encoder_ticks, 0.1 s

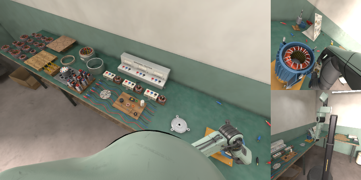R joints 47 11 102 -30 -88 49, 377 -452 146, 1 -2 -100, -19 -98 2, 22, tips 22 28 128, 23 84 130, 8 54 75, -14 52 67. Torso joints 753. Base. Head 19 54. Camera 98 25 923, 55 19 -81, 33 -94 0
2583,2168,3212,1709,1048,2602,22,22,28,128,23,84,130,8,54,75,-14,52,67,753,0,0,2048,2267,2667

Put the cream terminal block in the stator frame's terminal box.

2582,2163,3208,1709,1061,2609,7,22,33,126,24,75,128,8,53,76,-14,52,67,753,0,0,2048,2265,2667
